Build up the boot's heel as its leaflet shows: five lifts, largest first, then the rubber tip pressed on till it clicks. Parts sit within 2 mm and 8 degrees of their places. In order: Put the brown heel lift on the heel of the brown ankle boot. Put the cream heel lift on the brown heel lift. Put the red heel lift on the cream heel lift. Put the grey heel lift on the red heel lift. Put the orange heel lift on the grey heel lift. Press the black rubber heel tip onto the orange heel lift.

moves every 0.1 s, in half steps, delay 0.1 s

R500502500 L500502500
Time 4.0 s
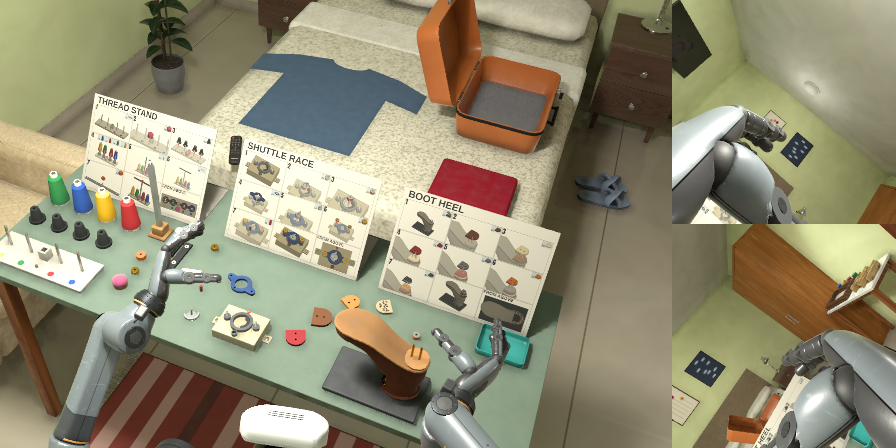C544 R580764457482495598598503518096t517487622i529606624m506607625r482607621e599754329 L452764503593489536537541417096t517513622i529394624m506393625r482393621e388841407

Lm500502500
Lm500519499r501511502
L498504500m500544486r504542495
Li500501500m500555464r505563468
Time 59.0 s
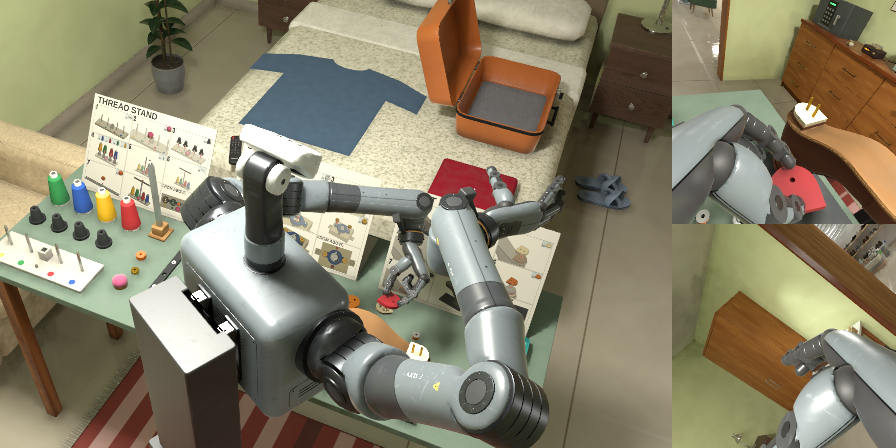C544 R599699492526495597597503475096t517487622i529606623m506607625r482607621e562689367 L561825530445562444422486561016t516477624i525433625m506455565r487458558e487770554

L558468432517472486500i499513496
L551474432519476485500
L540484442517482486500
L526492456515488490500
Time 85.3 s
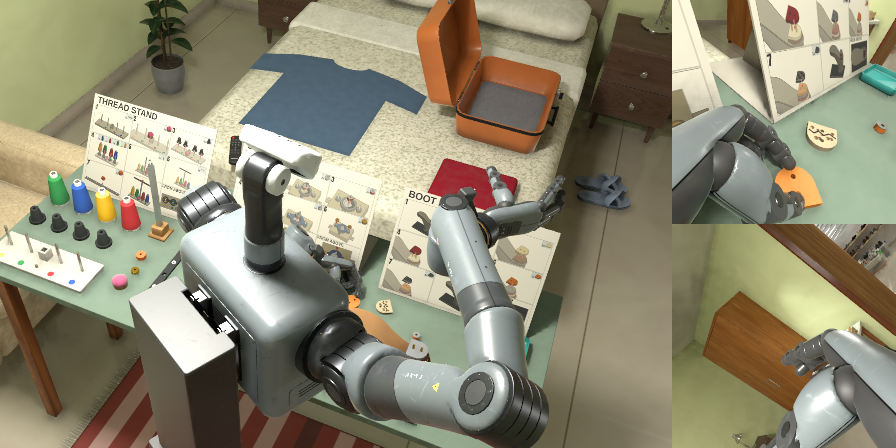C544 R599699491526495597597503474096t517487622i529606623m506607625r482607621e562689367 L536872571535567435420486442011t517473624i525434625m506457573r487460565e444784549

Lm500500497r500500497
Lm500500497r500500497
hold
L498502501m500500497r500500497
L500484500
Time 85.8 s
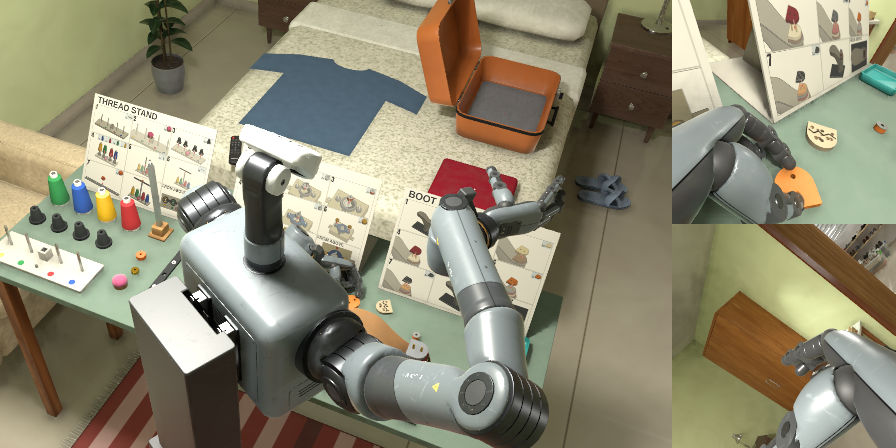C544 R599699491526495597597503474096t517487622i529606623m506607625r482607621e562689367 L536872571535567435420486442011t517473623i525434625m506456569r487460561e444784549

L502458499500502500500t501489498i499511497m500500497r500499497e468472517
L504436485496510498500t502493499i500507498m500500497e466458525
L505422468492520496500t502492498i499508497e472448533
L513416455489530495500t502490498i499509497m500499498r500499499e488446537
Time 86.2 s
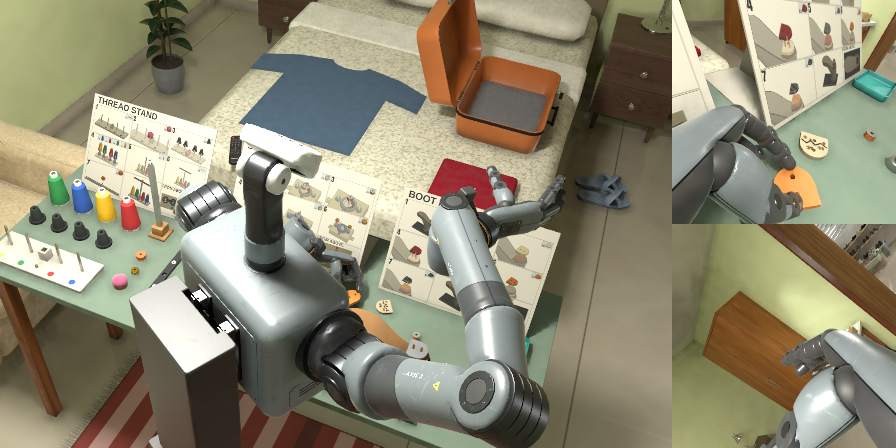C544 R599699492526495597597503475096t517487622i529606623m506607625r482607621e562689368 L536862569532566432417486446011t516473624i525435625m506456565r487459557e438777554

L523416448488534496500t502489497i499510497e504450535
L533418445489536498500t502487497i499512497r500499499e518454534
L537420444490538499500i499512496
L545422441492538498500
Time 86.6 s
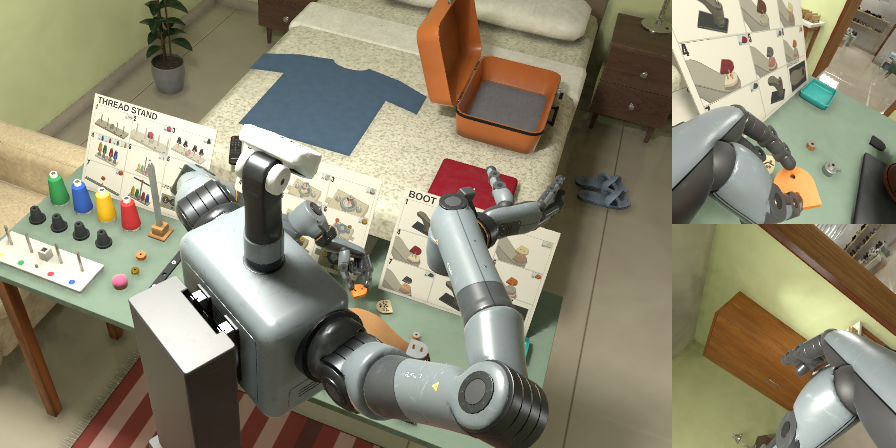C544 R598699492526495597597503474096t517487622i529606623m506607625r482607621e562689368 L540845559518561423407485466012t515473623i525434625m506455563r486458556e440770559

L550428438494538499500
L555434432497536499500
L560440428502536499500
L563448425507536500500t503489497i499510497
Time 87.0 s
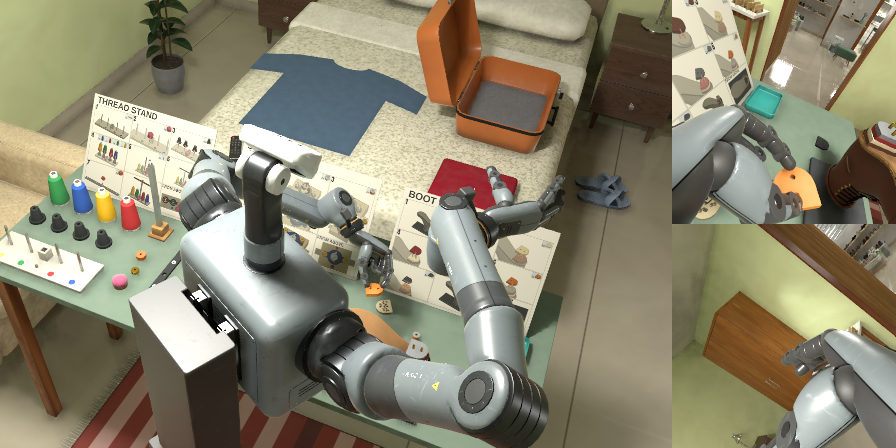C544 R598699492526495597597503474096t517487622i529606623m506607625r482607621e562689368 L549829545496558418401485493012t515473624i525435625m506455563r486457556e450764564

L565456421511534498500t502490498i499509498
L565464418514530496500t502492498i499508498
L564472416520528494500t502494499i500505499r500500501
L562480413523526492500t502493498i499507498m500500501
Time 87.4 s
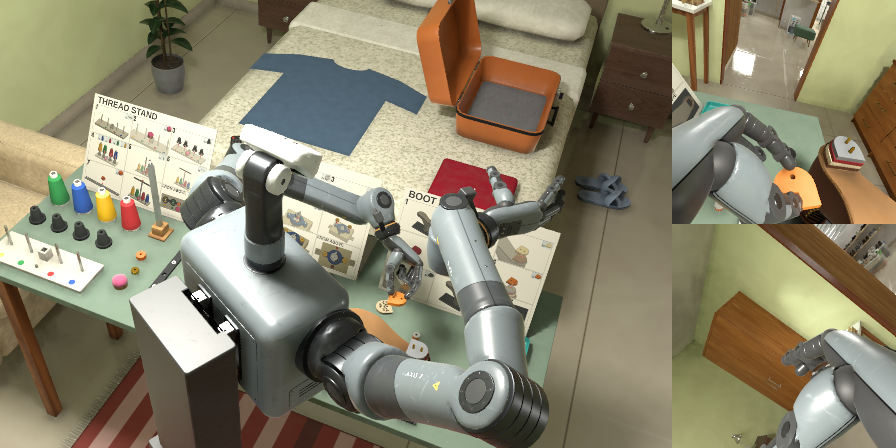C544 R599699492526495597597503474096t517487622i529606623m506607625r482607621e562689368 L562819528477564426403486517011t515473623i525435625m506455563r486457556e467760566

L559488415522524490500t502492498i499508497
L549494429518520491500t502490498i499509497
L535498448513514491500t502489498i499510497
L518500473508506494500t502490498i499509498m500500499r500500499
